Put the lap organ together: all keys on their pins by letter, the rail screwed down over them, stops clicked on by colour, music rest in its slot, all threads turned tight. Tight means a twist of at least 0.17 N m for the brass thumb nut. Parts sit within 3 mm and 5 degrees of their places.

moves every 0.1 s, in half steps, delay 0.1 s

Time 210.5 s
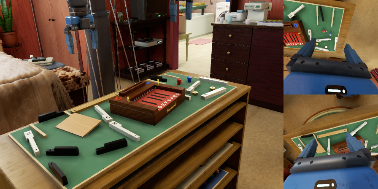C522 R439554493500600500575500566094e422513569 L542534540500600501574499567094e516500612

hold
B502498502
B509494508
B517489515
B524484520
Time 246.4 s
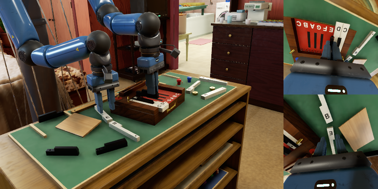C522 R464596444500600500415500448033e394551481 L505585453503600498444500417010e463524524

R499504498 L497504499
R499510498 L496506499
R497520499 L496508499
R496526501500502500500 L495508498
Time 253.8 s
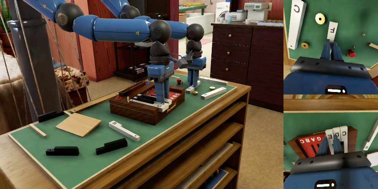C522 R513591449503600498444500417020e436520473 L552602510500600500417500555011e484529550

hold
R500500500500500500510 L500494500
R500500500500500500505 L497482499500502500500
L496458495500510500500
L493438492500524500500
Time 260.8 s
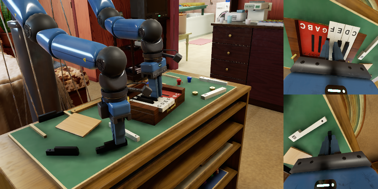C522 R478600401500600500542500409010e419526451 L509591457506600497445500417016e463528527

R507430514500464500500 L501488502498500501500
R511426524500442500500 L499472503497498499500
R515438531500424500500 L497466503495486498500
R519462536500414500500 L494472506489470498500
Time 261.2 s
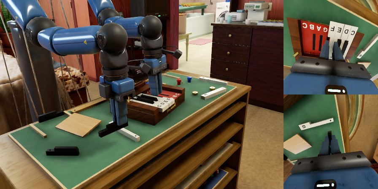C522 R480585405501600500570499429010e417529454 L509587458506600495446499416016e463529528

R520484538500410500500 L492484513487448500511
R519494536498408501500 L488494521491428503500
R519498536498408501500 L485498524493416509500
R519500536500410500500 L483500525493410511500
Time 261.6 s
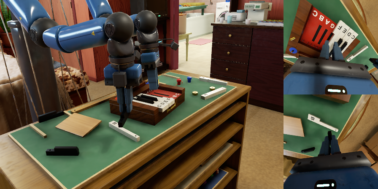C522 R485581413501600499599499489010e419530458 L506584461509599491488492401016e459534533

R520500538500410500500 L484500527493408511500
R520500538500408500500 L484500527494408508500
R517500536500408500500 L484500527494410508500
R517500536498408501500 L484500527493410511500
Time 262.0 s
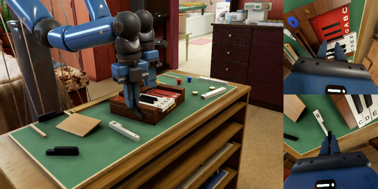C522 R489582421501600499583499555010e420531462 L503584467509599491554488417027e456539538

R520500538497408499500 L484500527493408511500
R519498536497408499500 L484500527495408510500
R519498536498408501500 L484500527495410510500
R519500536498408501500 L484500527494408508500
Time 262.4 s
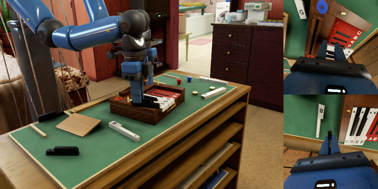C522 R493582429502600499528501596010e421532466 L500584473507599492595491471027e454543543

R520500538498408501500 L484500527494408508500
R517500536498408501500 L483498525494408508500
R519498536498408501500 L483500525495408510500
R519498536498408501500 L484500527495410510500
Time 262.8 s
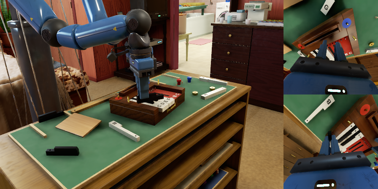C522 R497582436502600499460502592010e423532469 L496584478507599492592497539027e451546548

R520498538498408501500 L484500527494410508500
R519500536498408501500 L486500526494408508500
R519500536498410501500 L484500527496408508500
R519498536498410501500 L484498527496408508500
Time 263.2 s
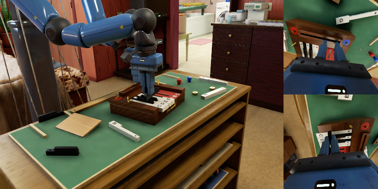C522 R502582444502600499410502545010e426531473 L493584484506600492546504589027e448549552

R520498538498408501500 L483500525494408508500
R519498536497408499500 L484500527495408510500
R519500536496408499500 L484500527497408510500
R517500536496408501500 L484500527496410508500
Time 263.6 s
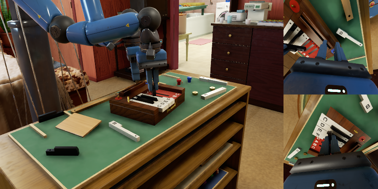C522 R506582452503600498403503477010e428530476 L489584490505600493478508597027e445551557

R517498536496412501500 L484500527496408508500
R515498531498422501500 L484500527496408508500
R512506523498440501500 L485504524498412507500
R507518514500464500500 L485516524501418508500
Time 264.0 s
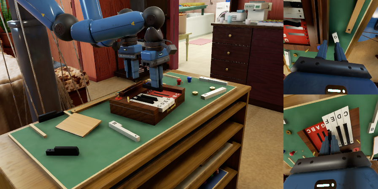C522 R510582460503600498434500425010e430529479 L486584496504600493421507560027e442553562

R503520508500484500500 L488532519503432508500
R503512501500494500500 L490550514506454506500
R500506500 L494550508508476506500
L497534503
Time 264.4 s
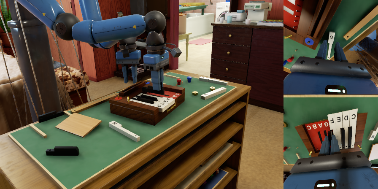C522 R510585461503600498444500417010e431528480 L483592500501600499402501521027e440554565

L500518500501498502500
hold
hold
hold
hold
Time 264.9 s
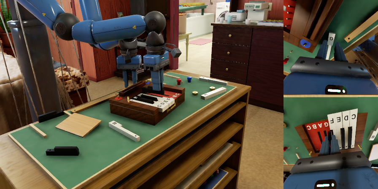C522 R510585461503600498444500417010e431528480 L483596500500600500402500519027e440554565

R500500500503500497500 L500504500
R499500498505500496500 L499510498
R497502499 L499520498
R496506499502500499500 L499526498
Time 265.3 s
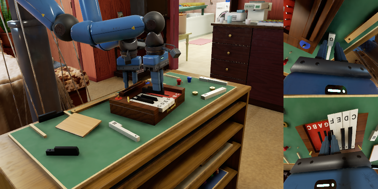C522 R510585461505600500444503417010e430529480 L483598499500600500402500519027e440554565

R496508499 L500524500
R496508499 L500516500502500499473
R496506499 L500508500
R496506499
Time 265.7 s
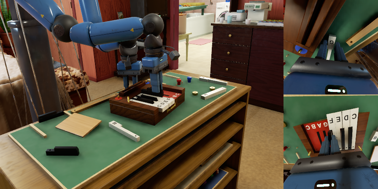C522 R509587461505600501444503417010e429530480 L483602499500600501402500519027e440554566

R497510499501500502500
R499514498503500503500
R502514499503500503500
R502512499503500503500
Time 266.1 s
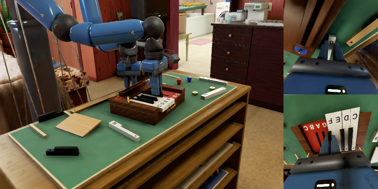C522 R509590460503600502444504417010e429529479 L483602499500600500402500519020e440554566

hold
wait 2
R498500501500500500510
R498500501500500500506
hold
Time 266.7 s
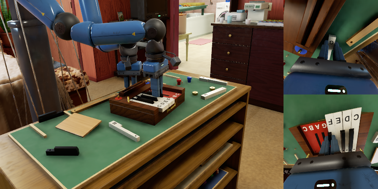C522 R509591460502600503444504417010e431528478 L483602499500600500402500519020e440554566

hold
hold
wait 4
R500498500
R500488500 L500496500
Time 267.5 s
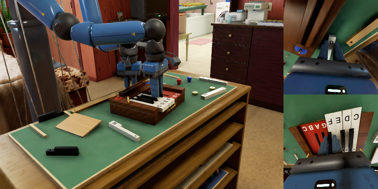C522 R509591460502600503444504417016e431528478 L483602499500600500402500519020e440554566

R500472500 L500488500
R496464495496504495500 L500470500
R487462488492510488500 L500448500
R463472473492522484512 L503428497495510498500
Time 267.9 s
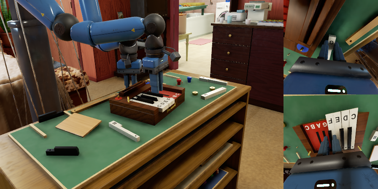C522 R509586460504600502443504418016e429529479 L483599499500600500402500519020e440554565

R433486454495540487500 L507418491488526491500
R406498438501554491500 L513428483487546488500
R389502427504562494500 L517450477490568484500
R382502431508566497500 L522472473497582484500
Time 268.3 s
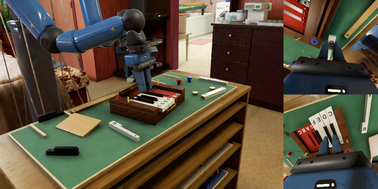C522 R496582451513599496423508436021e414541479 L485583497505600493407507537020e441553564

R379502445508568499500 L524488472502588487500
R376502461508568499500 L525498474506590487500
R375502476508568499500 L524500477506590487500
R373500490508568499500 L521498476506590487500
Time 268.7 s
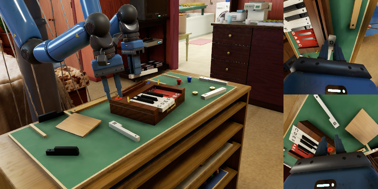C522 R470582438514599495403513482028e396550479 L490580491508599488450514585020e444552560

R374500502508568497500 L521500476508590487500
R371502518508568497500 L523500475508592487500
R368504534508568499500 L523498475509592488500
R372512545510566503500 L523498475509590488500
